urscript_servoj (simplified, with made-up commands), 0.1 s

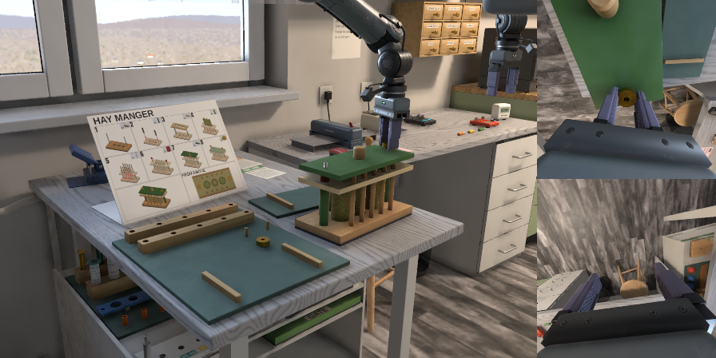R joints 63 73 -85 142 -83 -21 157, 253 -298 1042, 0 0 -100, 0 100 0, 94. L joints 78 41 -122 126 -62 -30 66, 268 191 942, 0 1 -100, 97 -26 0, 31. Torso joints 579. Base. Camera -606 1207 1253, 78 -55 -30, -58 -81 0
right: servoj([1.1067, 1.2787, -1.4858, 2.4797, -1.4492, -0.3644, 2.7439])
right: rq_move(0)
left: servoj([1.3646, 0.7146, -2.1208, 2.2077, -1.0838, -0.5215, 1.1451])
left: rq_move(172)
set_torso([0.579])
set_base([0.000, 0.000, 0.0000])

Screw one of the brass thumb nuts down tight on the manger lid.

right: servoj([1.1108, 1.2801, -1.4830, 2.4825, -1.4532, -0.3591, 2.7464])
left: servoj([1.4110, 0.6918, -2.1746, 2.2139, -1.0465, -0.5099, 0.6990])
left: rq_move(198)
set_torso([0.578])
